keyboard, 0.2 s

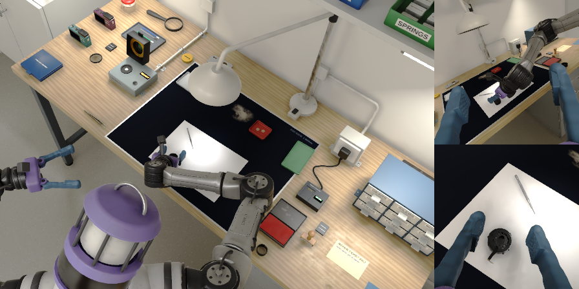R -81 1339 835, 21 62 76, 97 0 -26, 54. L -337 1083 621, 95 7 31, 31 1 -95, 100. Camera 2169, 5 84 55, 100 -6 0

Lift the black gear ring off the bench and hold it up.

R> a1 f18
